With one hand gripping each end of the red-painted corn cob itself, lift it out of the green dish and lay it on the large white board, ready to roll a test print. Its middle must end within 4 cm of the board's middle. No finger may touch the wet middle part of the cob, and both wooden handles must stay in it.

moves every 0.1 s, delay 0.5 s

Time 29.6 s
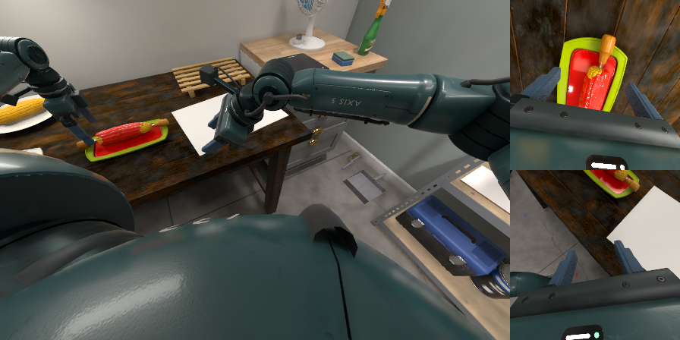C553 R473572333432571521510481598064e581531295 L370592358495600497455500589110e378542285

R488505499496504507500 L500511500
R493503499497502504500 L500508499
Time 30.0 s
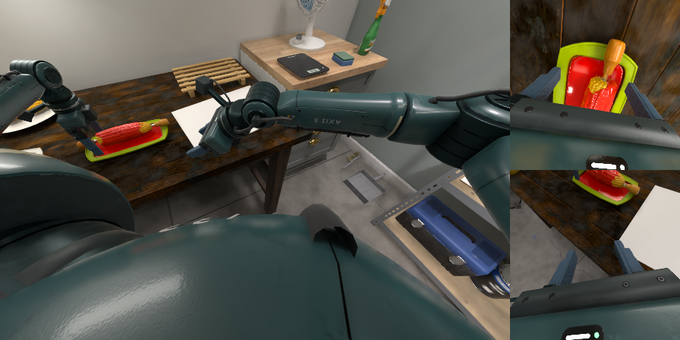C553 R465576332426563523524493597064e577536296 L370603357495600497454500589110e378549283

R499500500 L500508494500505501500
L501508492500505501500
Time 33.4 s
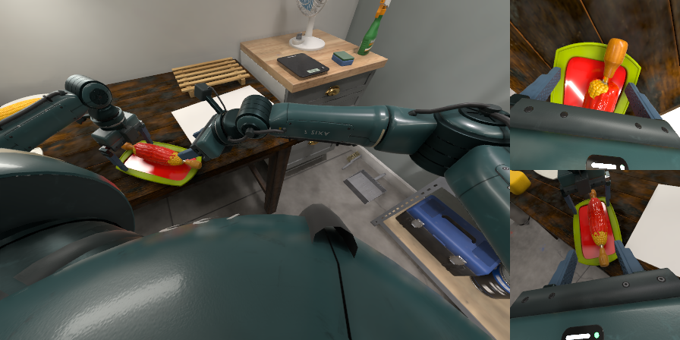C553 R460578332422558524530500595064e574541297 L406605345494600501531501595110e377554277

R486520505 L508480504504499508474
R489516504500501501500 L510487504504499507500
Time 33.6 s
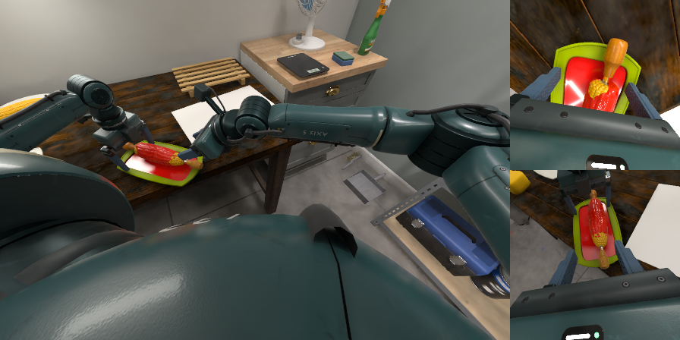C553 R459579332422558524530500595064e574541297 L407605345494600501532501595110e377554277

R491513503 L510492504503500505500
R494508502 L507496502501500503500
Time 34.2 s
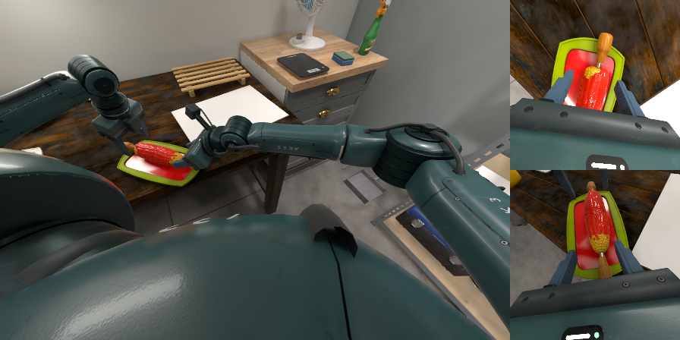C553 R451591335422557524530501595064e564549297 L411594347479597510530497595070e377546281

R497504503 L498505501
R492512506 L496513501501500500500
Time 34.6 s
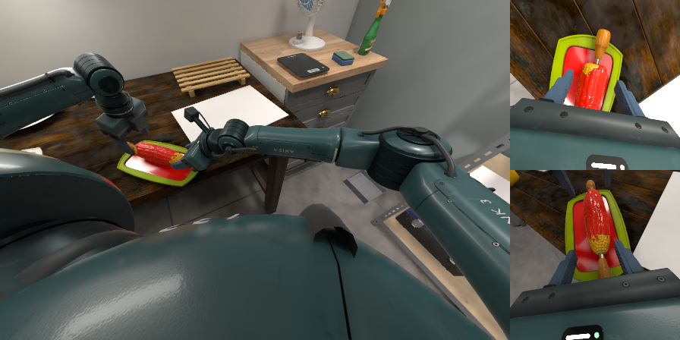C553 R449593335422557524530501595064e562550297 L412593347477597510530497595070e377541283

R489516505 L497517501
R491512504 L498513501
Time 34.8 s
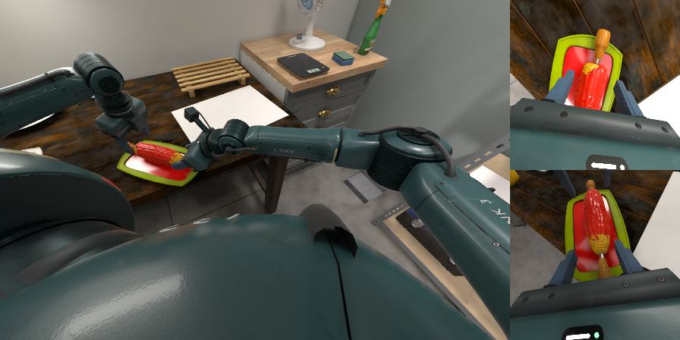C553 R449593336422557524530501595064e562550297 L412593347477597510530497595064e377541283

R494508502 L499508501
hold
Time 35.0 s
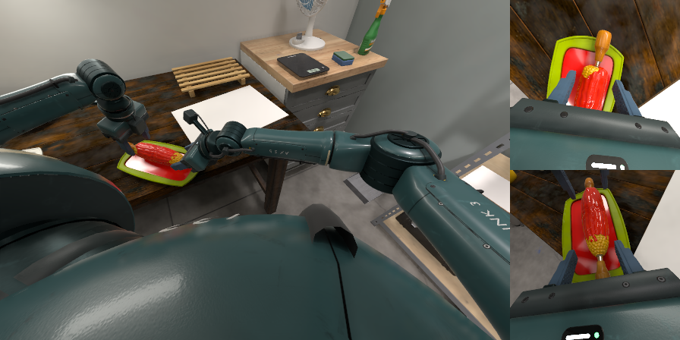C553 R447596337422557524530501595064e559552296 L411596347477597511530497595063e377543283

hold
R501500501500500500480 L500500500500500500480
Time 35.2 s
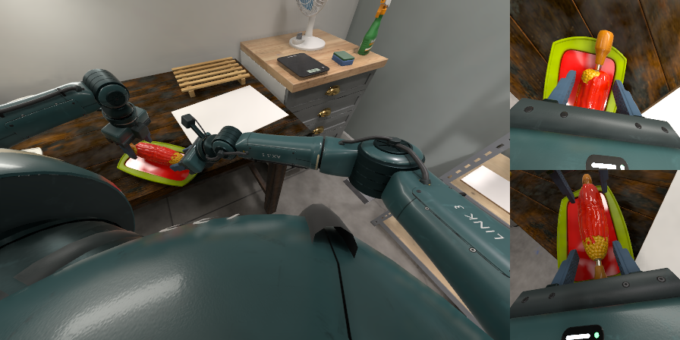C553 R444600338422557525531500595058e555554296 L410601348476596511531496595063e377544282

hold
R500500500
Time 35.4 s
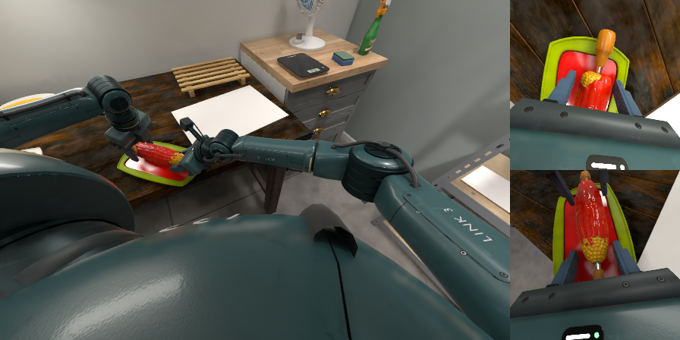C553 R443603339422557525531500595058e553556295 L410603348476596511531496595063e377544282

hold
hold
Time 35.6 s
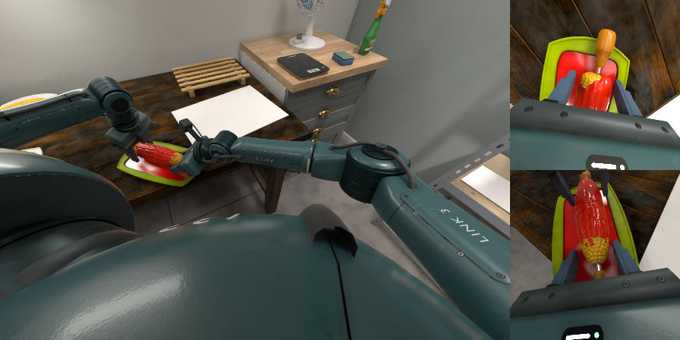C553 R442603339422557525531500595058e552557295 L410604348476596512531496595063e377544282

hold
L500500500500500500490
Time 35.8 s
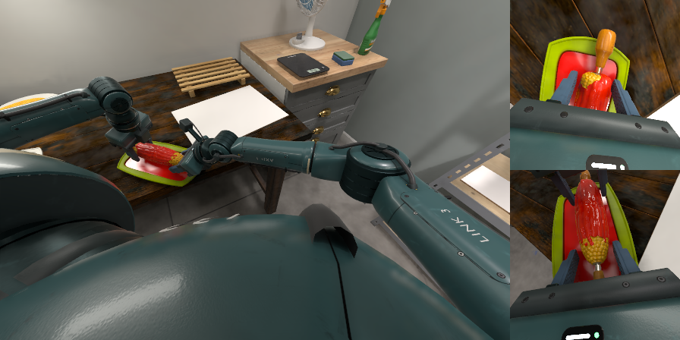C553 R442603339422557525531500595054e552557295 L410604348476596512531496595054e377544282

R499500499500500500490
R499496500 L500497500
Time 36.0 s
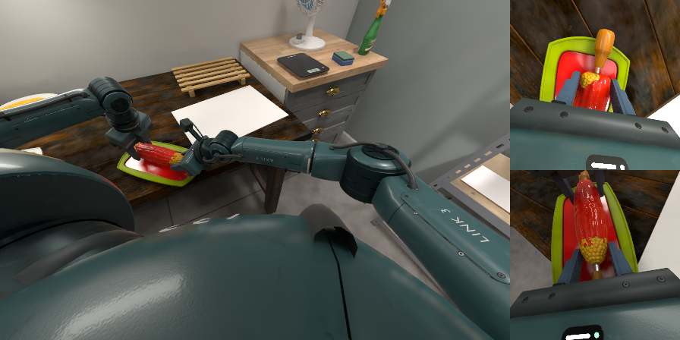C553 R442603339422557525531500595045e552557295 L410604348476596512531496595050e377544282

R499490500 L500491500
R500484500e502487504 L501484500
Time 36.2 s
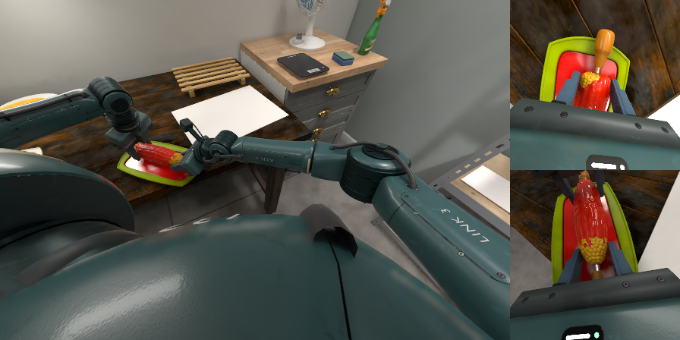C553 R442603339422557525531500595045e552557295 L410604348476596512531496595050e377544282

R500480500 L502479500
R500480500 L501479499
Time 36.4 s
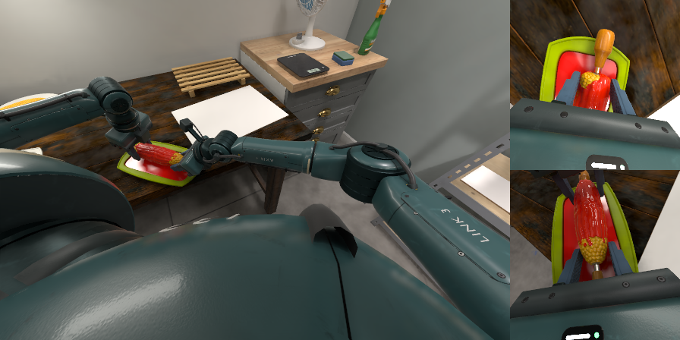C553 R442603339422557526531500595045e552557295 L410604348476596512531496595050e377544282

R499482499 L501482499
R499488500 L501488500
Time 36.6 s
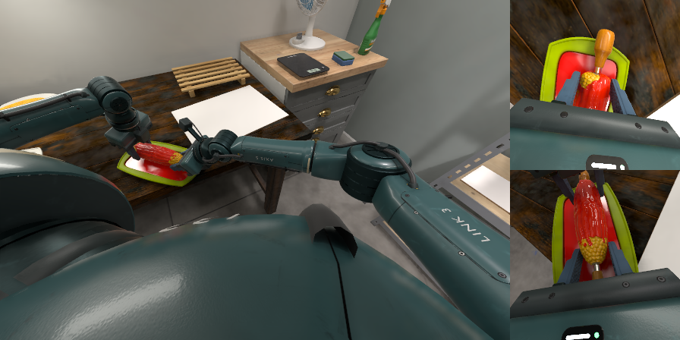C553 R442602339422558525531500595045e552556295 L409603348476596512531496595050e377544282

hold
hold
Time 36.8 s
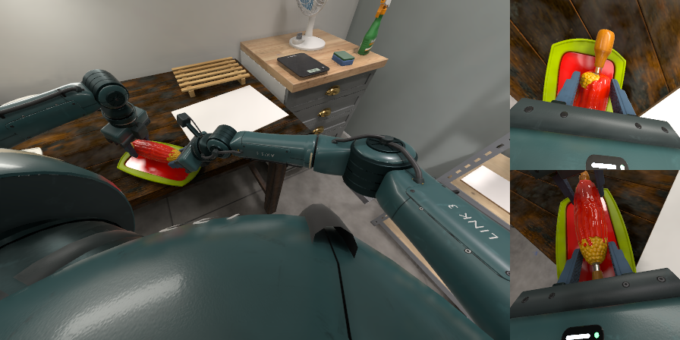C553 R442598339422558526531500595045e552553296 L410599348476596512532496595050e377544282

L501499499
hold
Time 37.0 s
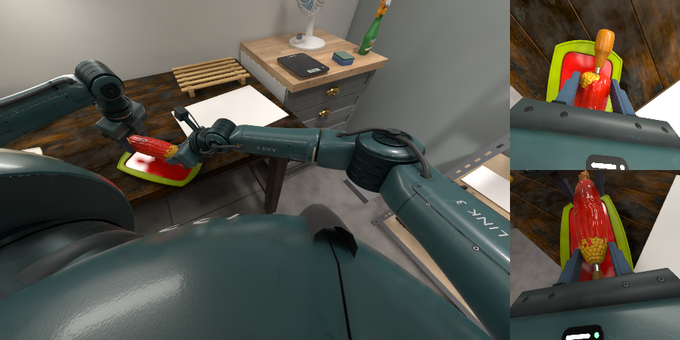C553 R442594339422558526531500595045e553551296 L410595348476596512531496595050e377545282

Le501506500
Le502515499
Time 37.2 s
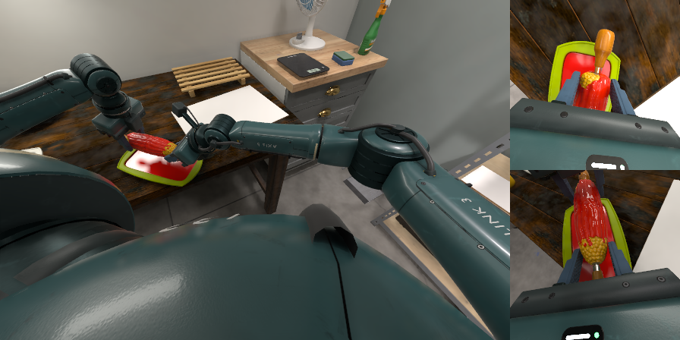C553 R442592339422558526531500595045e553549297 L410593348476596512531496595050e377544282

Le503519499
Le504520500
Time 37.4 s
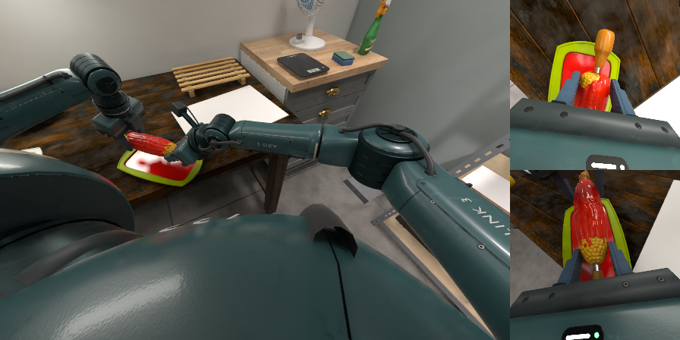C553 R442592339422558526531500595045e553549297 L410593348476596512531496595050e377544282

R500498501 L502498502e504515502
R504494505500501500500 L506495507500501499500e503500508
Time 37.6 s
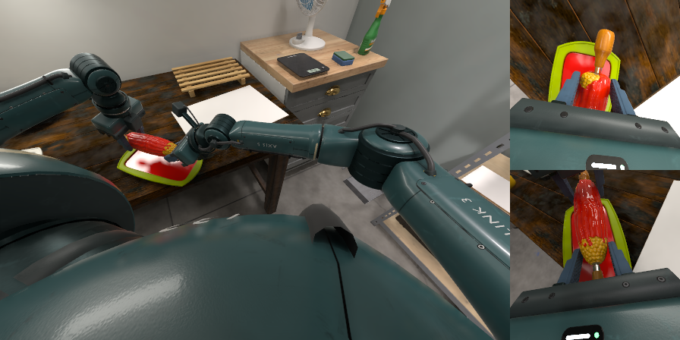C553 R442592339422557526531500595045e553549297 L410592348476596512531496595050e377544282

R508492509501503500500 L511493512501503499500e502486513
R511494512501504500500 L514494517502504499500e504488516
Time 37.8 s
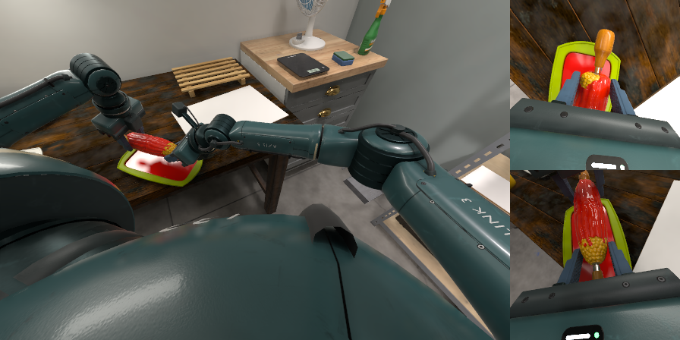C553 R442592339422557525531500595045e553549297 L410593348476596512531496595050e378547282

R512497515501504500500 L515497519502504499500e509504518
R514499517501505500500 L517498521502505499500e514518520
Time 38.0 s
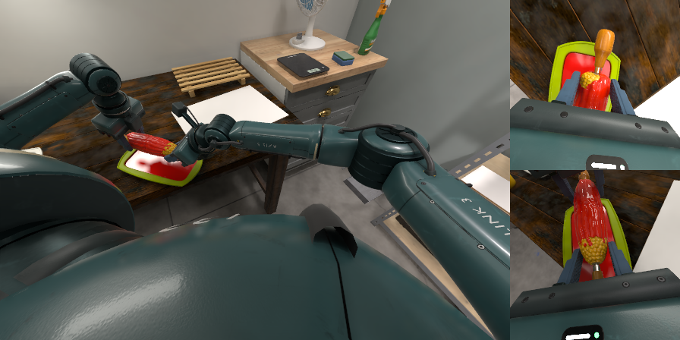C553 R442592339422557526531500595045e553549297 L410592348476596512531496595050e379551282

R518500521502507500500 L522499527502506498500e520520526
R524500527502508499500 L529499535503508498500e526521531
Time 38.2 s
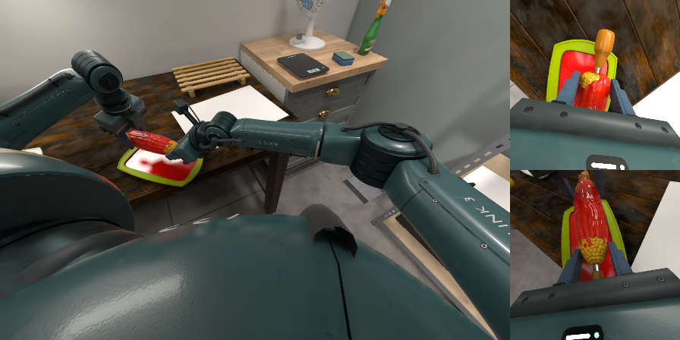C553 R444591341423558527533500595045e554548297 L411591350476596512533496594050e379552284

R526500530502509499500 L532499539503509498500e529515533
R527500531502510499500 L533499540503510498500e529508532
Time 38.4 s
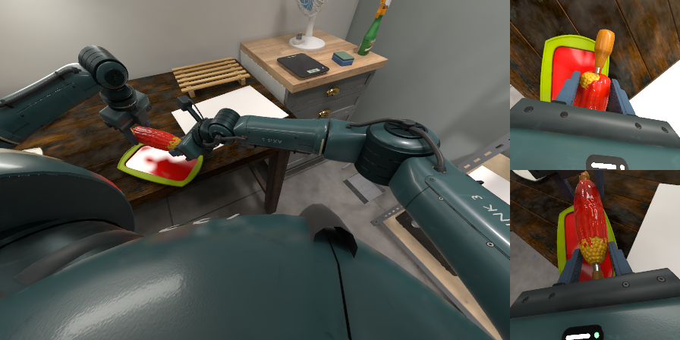C553 R446590344424558530536499593045e555547297 L414591354477596514536495593050e380549287

R526500530503510499500 L533499540503510498500
R526500531503509499500 L533500540503509497500
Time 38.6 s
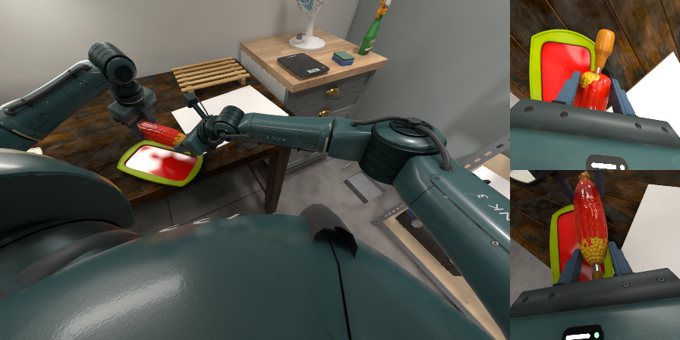C553 R450589347425558534540498592045e557546297 L418590359478596516540494592049e383553292

R526500531502509498500 L533500539503509497500
R526500530502509498500 L533500539503509497500
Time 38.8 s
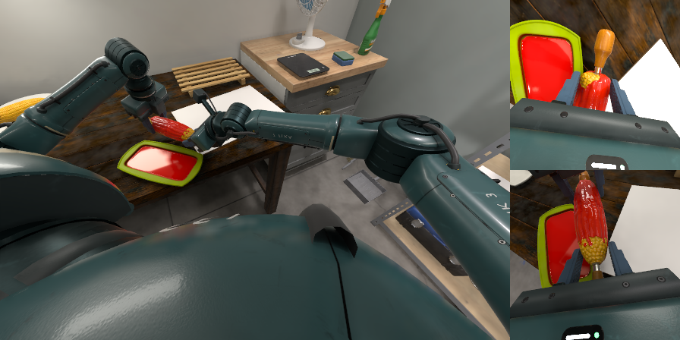C553 R455589354428558539545496589045e559546298 L425590367480596519545492589049e389558299

R526500530502509499500 L533500539503509497500
R525500531502509499500 L533500539503509497500
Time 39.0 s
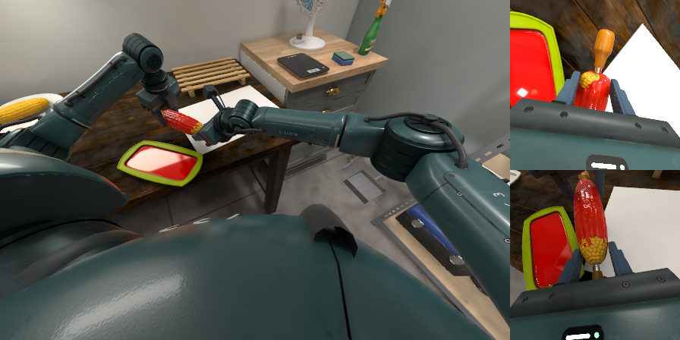C553 R461589360432557546552494585045e561545298 L432590376482596522552490585049e395559306

R525501530502509498500 L533500538503509497500
R525502530502510498500 L533501537503509497500
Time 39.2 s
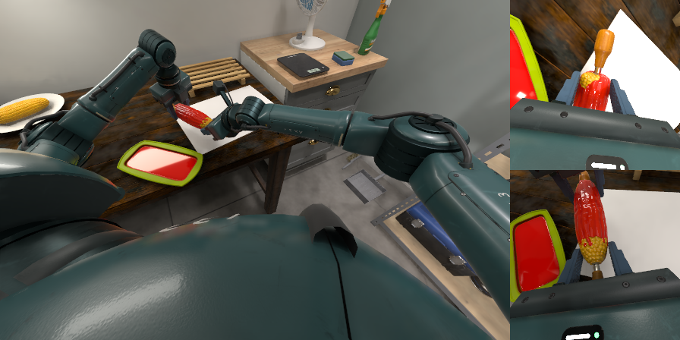C553 R467589367436557551558491581045e563545297 L439590385485596524558488581049e403561312

R521509526502508499500 L529509532503508497500
R517517521501507499500 L524518526502506498500
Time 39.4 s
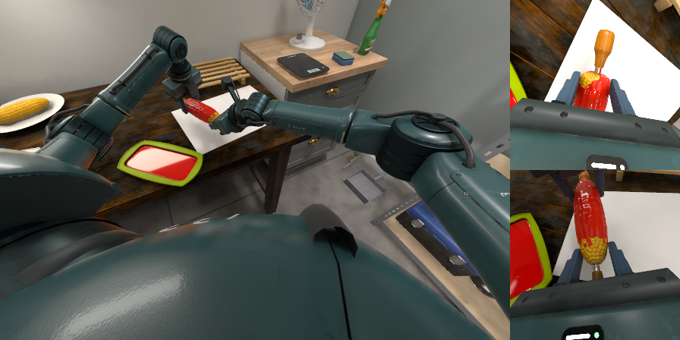C553 R473589374441557557563489577045e564545298 L446590394489596527563486576049e411561318

R510522513501505499500 L516523516501504498500
R504523506 L508524507
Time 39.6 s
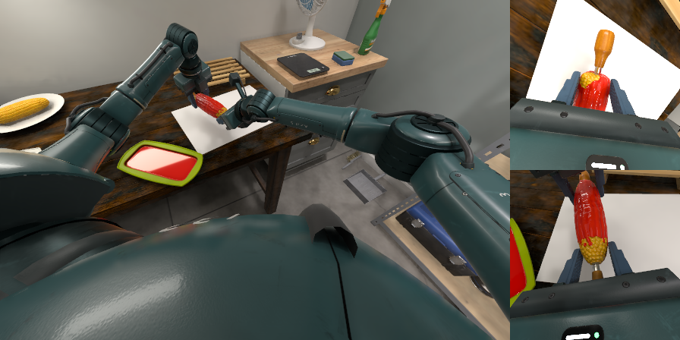C553 R479589380446557561568487572045e563545297 L453590402492595529568484571049e419560323

R501520502 L503521502
R499515500 L501516500
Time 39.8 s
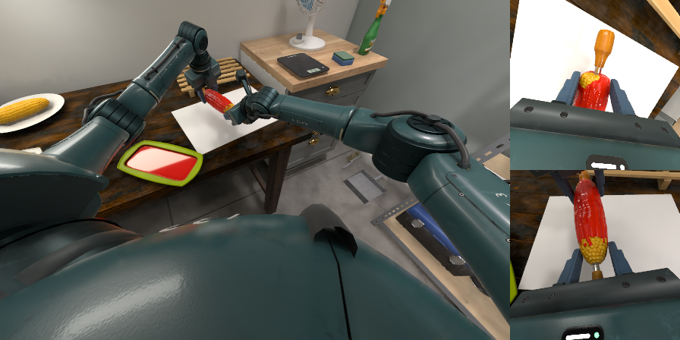C553 R484590387451557566573485567045e562545297 L460591410495595531573482566049e427558327

R499508500 L501509499
hold
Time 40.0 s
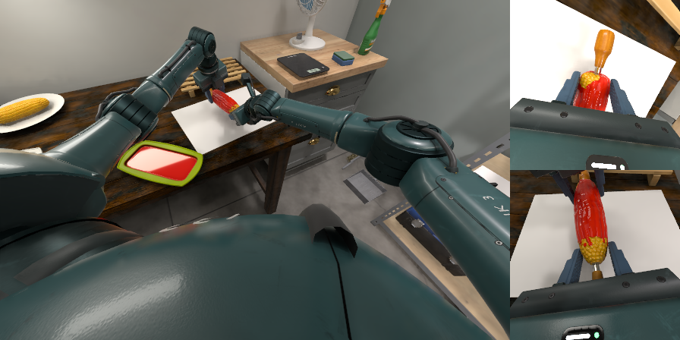C553 R488595391455557568576484563045e560548297 L464595415497595532576481563049e435556330

hold
hold
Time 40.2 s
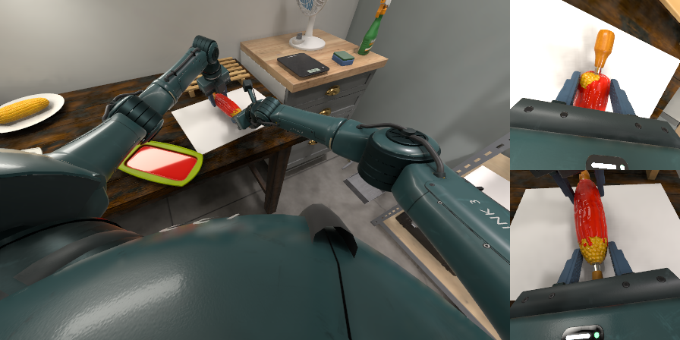C553 R488600392455557569576483563045e558551297 L465600417498594533576480562049e437557330

hold
hold
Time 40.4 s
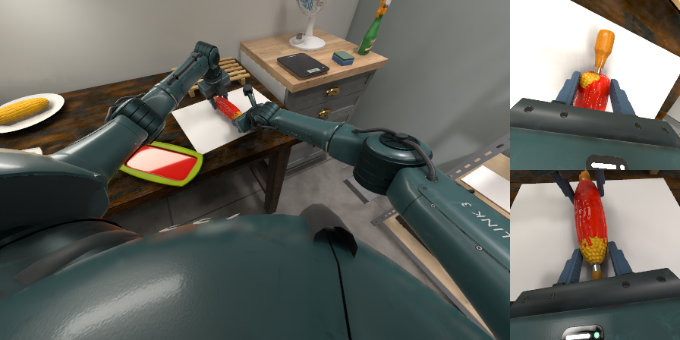C553 R488602392455556570576483563045e557553296 L465603417498594533576480562049e438559330

hold
R499502499499500500510 L501504499499500499510
